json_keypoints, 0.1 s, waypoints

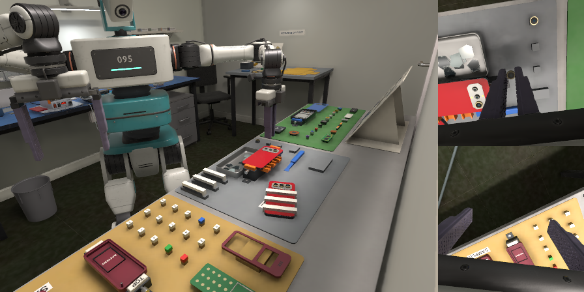R 521 -131 190, 0 0 -100, 0 100 0, 128. L 342 455 70, -1 0 -100, -59 81 1, 14. Camera 1133 40 417, -88 25 -40, 29 96 -5
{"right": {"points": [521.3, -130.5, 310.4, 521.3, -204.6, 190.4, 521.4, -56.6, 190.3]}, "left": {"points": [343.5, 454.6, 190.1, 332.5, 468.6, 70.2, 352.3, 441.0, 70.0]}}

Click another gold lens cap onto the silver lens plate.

{"right": {"points": [521.1, -130.2, 310.4, 521.1, -204.2, 190.4, 521.2, -56.2, 190.4]}, "left": {"points": [367.8, 440.3, 188.5, 361.6, 448.1, 68.5, 373.1, 431.8, 68.5]}}
